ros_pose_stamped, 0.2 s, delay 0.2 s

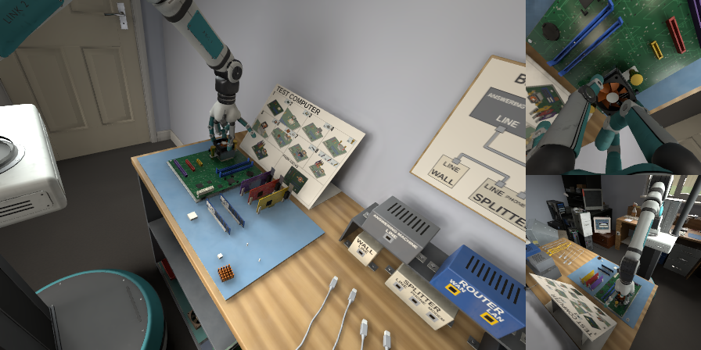R 647 96 93, 0 -3 -100, 1 100 -3, 62, tips 0 -39 157, -20 7 93, 23 32 155, -21 32 155, -110 -36 130. Base. Camera 206 -556 581, 57 54 -62, 77 -62 17
pose: {position: {x: 0.6468, y: 0.0956, z: 0.0927}, orientation: {x: -0.007, y: -1.000, z: 0.014, w: 0.002}}
gripper: {position: 0.0617}
thumb: {thumb_x: 0.0000, thumb_y: -0.0393, thumb_z: 0.1571}
index: {index_x: -0.0202, index_y: 0.0068, index_z: 0.0935}
middle: {middle_x: 0.0227, middle_y: 0.0319, middle_z: 0.1551}
ring: {ring_x: -0.0212, ring_y: 0.0318, ring_z: 0.1550}
little: {little_x: -0.1105, little_y: -0.0357, little_z: 0.1301}
base: {forward: 0.0000, left: 0.0000, turn_left: 0.000}

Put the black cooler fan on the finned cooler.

pose: {position: {x: 0.6478, y: 0.0935, z: 0.0924}, orientation: {x: -0.007, y: -1.000, z: 0.011, w: -0.001}}
gripper: {position: 0.0469}
thumb: {thumb_x: 0.0000, thumb_y: -0.0257, thumb_z: 0.1549}
index: {index_x: -0.0199, index_y: 0.0068, index_z: 0.0936}
middle: {middle_x: 0.0178, middle_y: 0.0220, middle_z: 0.1529}
ring: {ring_x: -0.0154, ring_y: 0.0204, ring_z: 0.1525}
little: {little_x: -0.1114, little_y: -0.0360, little_z: 0.1291}
base: {forward: 0.0001, left: 0.0000, turn_left: 0.000}
